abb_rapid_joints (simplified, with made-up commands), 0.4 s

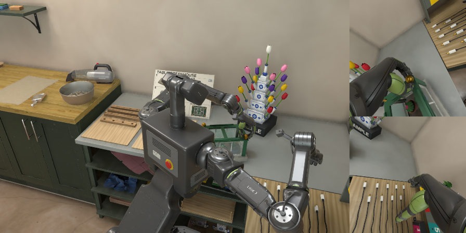R joints 90 105 -62 127 -88 79 -156, 334 -419 254, 0 0 -100, 100 0 0, 96, tips 15 -12 123, 21 106 124, 4 106 125, -13 107 122, -28 104 102. L joints 100 20 -94 105 72 -60 47, 457 -62 166, 0 0 -100, -72 70 0, 18, tips 15 -30 124, 24 -63 125, 6 -63 125, -10 -40 60, -22 -40 54. Torso joints 367. Base. Camera -652 -740 1065, 57 63 -53, 74 -67 -1
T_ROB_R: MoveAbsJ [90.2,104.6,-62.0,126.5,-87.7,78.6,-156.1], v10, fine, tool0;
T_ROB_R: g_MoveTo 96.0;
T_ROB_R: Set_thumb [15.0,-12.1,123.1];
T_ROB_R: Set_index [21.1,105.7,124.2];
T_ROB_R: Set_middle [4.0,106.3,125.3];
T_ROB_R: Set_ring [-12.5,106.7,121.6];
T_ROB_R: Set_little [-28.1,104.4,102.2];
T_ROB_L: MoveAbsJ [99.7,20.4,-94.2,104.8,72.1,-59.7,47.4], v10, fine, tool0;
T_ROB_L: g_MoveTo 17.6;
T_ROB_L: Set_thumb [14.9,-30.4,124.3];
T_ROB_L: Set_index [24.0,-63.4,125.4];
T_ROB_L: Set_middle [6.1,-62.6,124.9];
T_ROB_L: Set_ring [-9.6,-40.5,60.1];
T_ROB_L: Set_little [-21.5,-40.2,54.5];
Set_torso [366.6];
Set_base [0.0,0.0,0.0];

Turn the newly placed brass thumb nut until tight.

T_ROB_R: MoveAbsJ [89.9,105.0,-62.6,126.8,-88.0,77.8,-156.2], v10, fine, tool0;
T_ROB_R: Set_thumb [14.9,-12.0,123.1];
T_ROB_L: MoveAbsJ [93.3,21.2,-88.2,92.0,101.0,-56.5,-13.5], v150, fine, tool0;
T_ROB_L: g_MoveTo 2.6;
T_ROB_L: Set_thumb [15.3,-35.2,123.3];
T_ROB_L: Set_index [23.6,-59.8,124.5];
T_ROB_L: Set_middle [6.2,-61.4,124.6];
T_ROB_L: Set_ring [-9.7,-40.8,59.3];
T_ROB_L: Set_little [-21.3,-40.3,54.2];
Set_torso [370.0];
